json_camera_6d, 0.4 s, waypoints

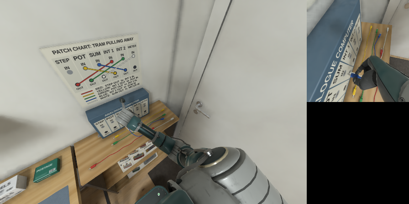R -198 132 707, -66 37 66, 70 -1 71, 1, tips 15 36 124, 16 59 125, 7 45 62, -10 42 56, -22 42 51. Base. Camera 735, 0 -70 -71
{"arm": {"position": [-0.198, 0.132, 0.707], "rotation": [-0.266, -0.931, 0.251, 0.702, -0.009, 0.712], "gripper": 0.001, "thumb": [0.015, 0.036, 0.124], "index": [0.016, 0.059, 0.125], "middle": [0.007, 0.045, 0.062], "ring": [-0.010, 0.042, 0.056], "little": [-0.022, 0.042, 0.051]}, "base": [0.000, 0.000, 0.000]}

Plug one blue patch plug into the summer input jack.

{"arm": {"position": [-0.202, 0.130, 0.709], "rotation": [-0.263, -0.921, 0.288, 0.720, 0.012, 0.694], "gripper": 0.000, "thumb": [0.016, 0.043, 0.122], "index": [0.017, 0.052, 0.123], "middle": [0.007, 0.045, 0.062], "ring": [-0.010, 0.043, 0.056], "little": [-0.021, 0.041, 0.051]}, "base": [0.000, 0.000, 0.000]}
